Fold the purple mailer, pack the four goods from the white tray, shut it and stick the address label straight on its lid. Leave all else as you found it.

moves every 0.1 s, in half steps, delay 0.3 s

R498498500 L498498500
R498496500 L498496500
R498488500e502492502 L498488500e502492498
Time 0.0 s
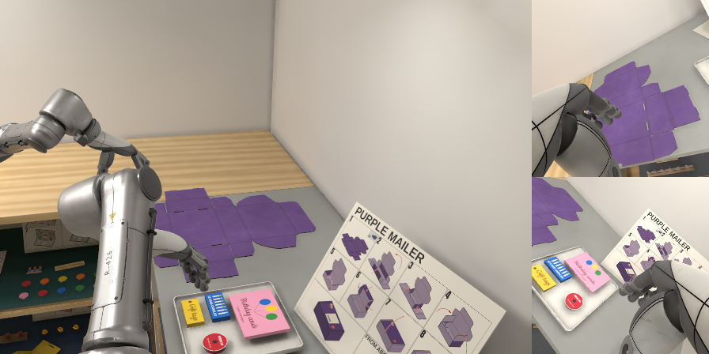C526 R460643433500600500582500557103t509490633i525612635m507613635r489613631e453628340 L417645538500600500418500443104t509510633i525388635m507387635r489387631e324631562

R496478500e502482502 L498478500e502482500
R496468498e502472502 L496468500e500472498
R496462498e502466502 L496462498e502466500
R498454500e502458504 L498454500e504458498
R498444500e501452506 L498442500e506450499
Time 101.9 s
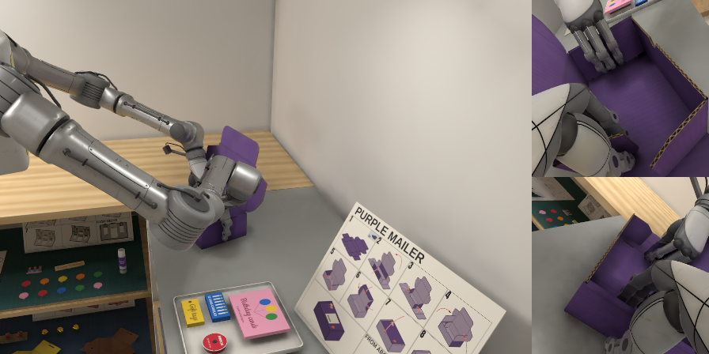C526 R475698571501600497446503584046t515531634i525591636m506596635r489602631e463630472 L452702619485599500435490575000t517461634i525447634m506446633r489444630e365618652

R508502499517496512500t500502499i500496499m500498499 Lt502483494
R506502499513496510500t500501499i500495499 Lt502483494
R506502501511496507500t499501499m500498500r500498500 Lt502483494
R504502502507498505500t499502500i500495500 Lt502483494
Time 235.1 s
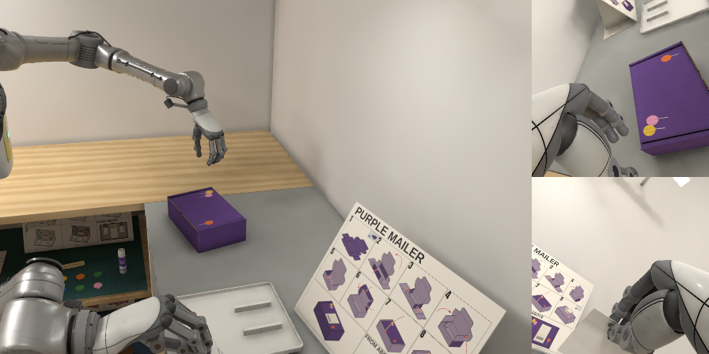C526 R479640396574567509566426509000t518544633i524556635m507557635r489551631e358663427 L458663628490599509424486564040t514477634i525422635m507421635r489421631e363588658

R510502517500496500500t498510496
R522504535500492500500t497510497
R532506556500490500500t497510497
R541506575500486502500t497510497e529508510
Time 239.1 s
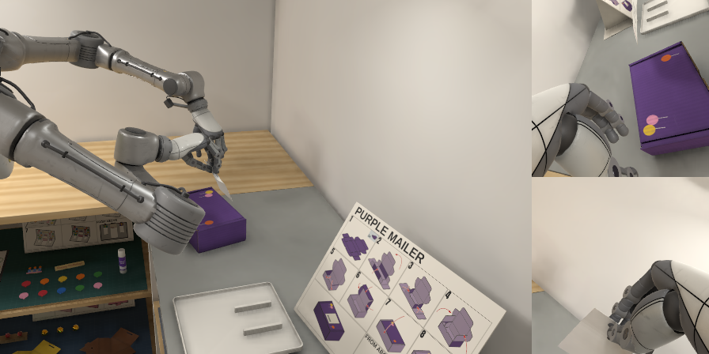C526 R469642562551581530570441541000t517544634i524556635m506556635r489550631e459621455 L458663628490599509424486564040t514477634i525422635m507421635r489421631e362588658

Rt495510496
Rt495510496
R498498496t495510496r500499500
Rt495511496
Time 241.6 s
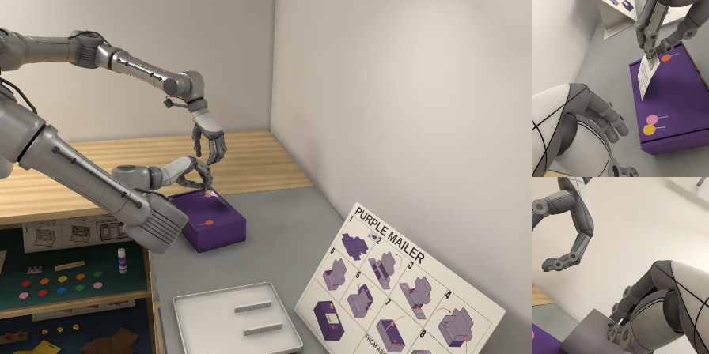C526 R462666584563570534560428536000t517544633i524556635m506556635r489550631e448636477 L458663628490599509424486564040t514477634i525422635m507421635r489421631e362588658

R489524493490500519500t495511496e502498500
R491522493490500519500t495511496r500499500e502498500
R493522493490500519500t495511496
R495522495490500517500t495511496
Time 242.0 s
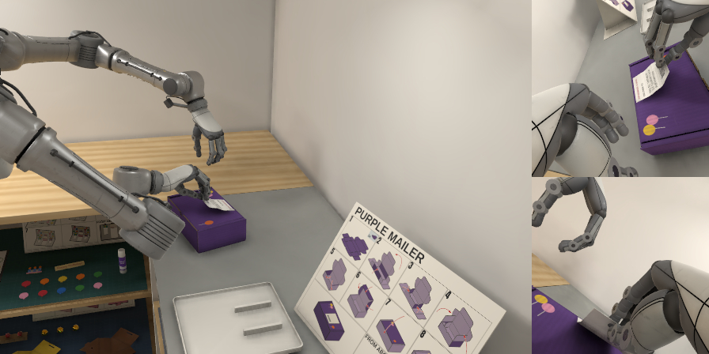C526 R460674583554579529568439540000t517544633i524556635m506556635r489551631e446638476 L458663628490599509424486564040t514477634i525422635m507421635r489421631e362588658

R495518495492500513500t495511496
Rt495511496r500501500
Rt495511496
Rt495511496
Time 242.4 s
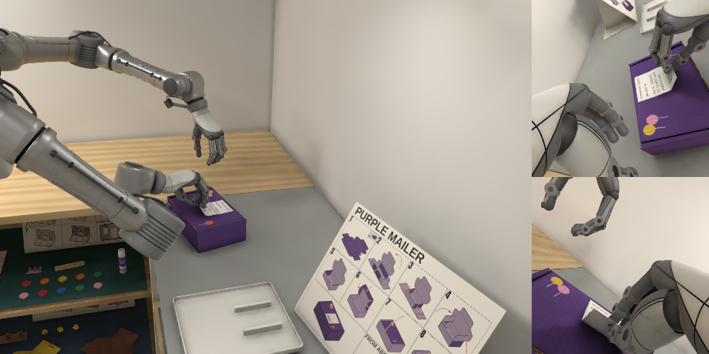C526 R458679582543587523575451544000t517544633i524556635m506556635r489550631e446639476 L458663628490599509424486564040t514477634i525422635m507421635r489421631e362588658

Rt495511496
Rt495511496r500499500 L501502488500504502500
Rt495511496 L507512463500510504500e536508482
Rt495511496 L514524435499518508500e554512470
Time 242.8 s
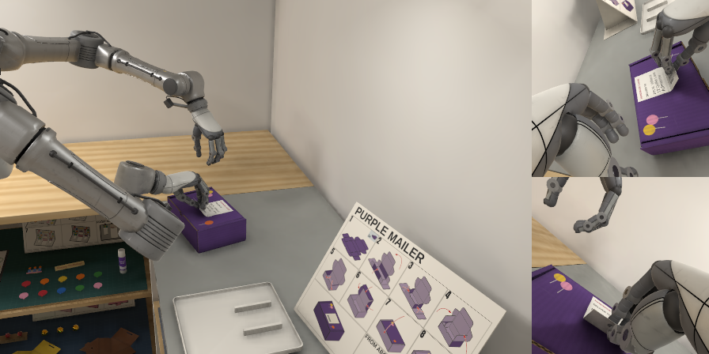C526 R458680582542588523576453544000t517544633i524556635m506556635r489551631e446639475 L458663628490599509424486564040t514477634i525422635m507421635r489421631e362588658

R500500498500500502500t495511496 L520530416501524510500
Rt495511496 L523532408501528510500
Rt495511496 L521534408499528510500
Rt495511496 L518534418499524510500
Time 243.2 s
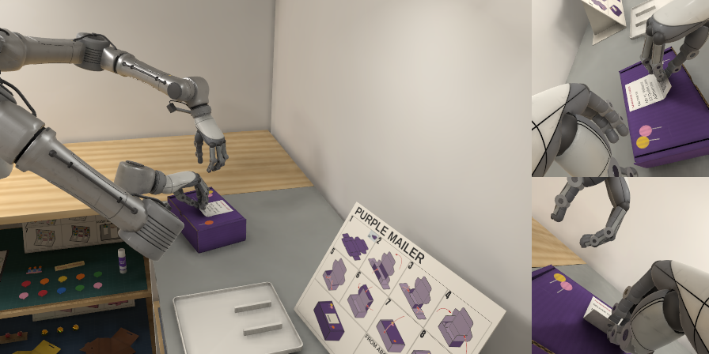C526 R458680582542588522576453544000t517544633i524556635m506556635r489550631e446639475 L460667619486599509431484571039t514477634i525422635m507421635r489421631e368589655

Rt495511496 L514532437499518506500
Rt495511496 L507532461500512504500
Rt495511496 L500534482
R498500498t495511496 L499538494
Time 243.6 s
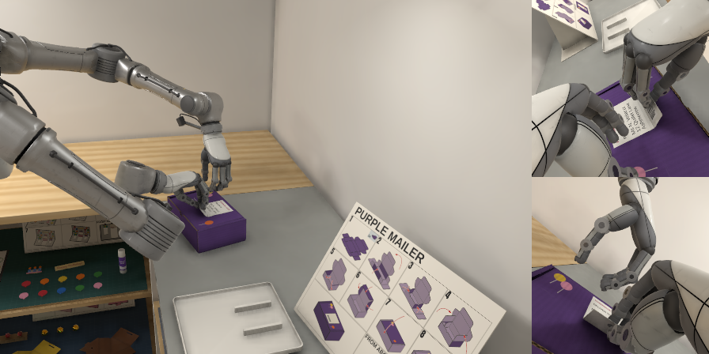C526 R458680582541588522576453544000t517544633i524556635m506556635r489550631e446639476 L464674602481597512447479582039t514477634i525422635m507421635r489421631e381594645

Rt495511496 L498540498
Rt495511496 L498534498e508516485
Rt495511496 L496524502r500499500
Rt495511496 Li500497501m500495502r500497501
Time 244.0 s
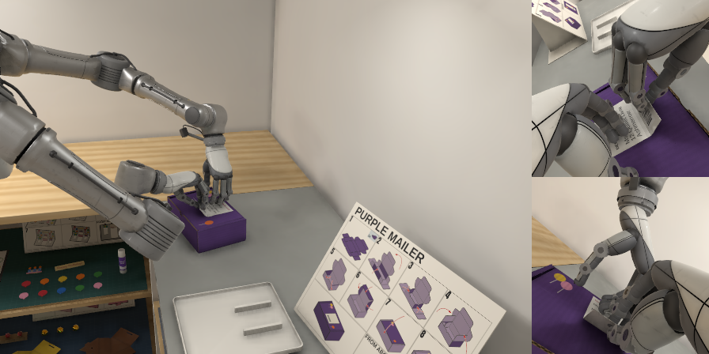C526 R458680582541588522576453544000t517544633i524556635m506556635r489550631e446639476 L465682598480597512450479584039t514477634i525422635m507422635r489421631e385599640

Rt495511496r500501500 Li500495502m500494503
Rt495511496 Lm500493503r500495502
Rt497506498i499496499m500498499 Li500494502m499492504
R500496498t499501500i500499500m500499500r500499500 Li500493502m499491504r500494502
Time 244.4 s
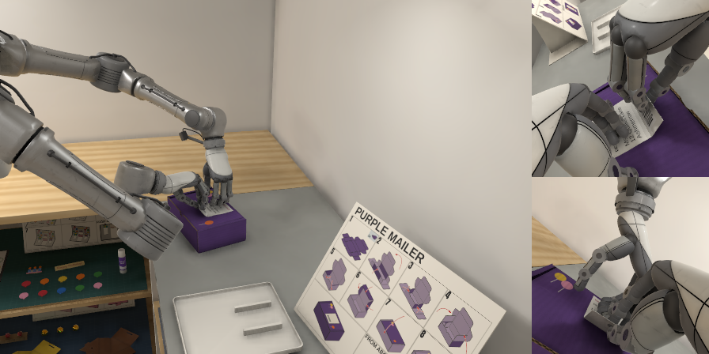C526 R458680581541588522576453544000t517544633i524556635m506556635r489550631e446639476 L465683598482598511450481584036t514477634i525425634m507426633r489424630e386600639

R498494498t500499500i500501500m500501500r500499500 Li500493502m499490504r500494502
R498492496r500501500 Li500492502m499489504r500493502
R495488495t500499500i500501500m500501500
R489484491i500502500m500502500r500502500 Li500491501m500488503r500493501
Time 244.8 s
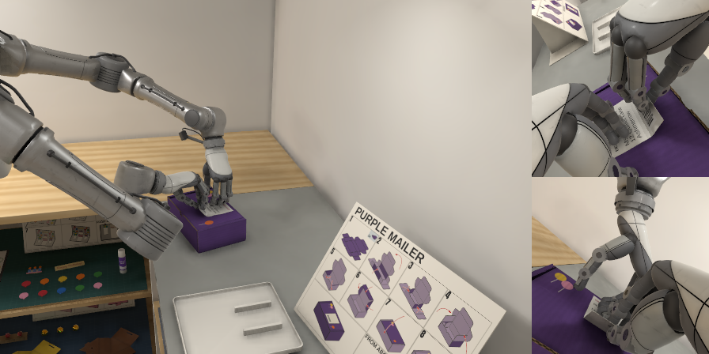C526 R458680581541588522576453544000t517542634i524556635m507557635r489551631e446639476 L465683598482598511450481584036t514477634i525425635m506425634r489423631e386600639

R483482488t499496499i500504500m500504500r500504500 Li500490501m500488503r500493501
R481480488t499490499i500509500m500510500r500511500 Lm500488503
R479482487t498485499i500511500m500511500r500517501 Li500489502
Rt497484500r500511500e506496499
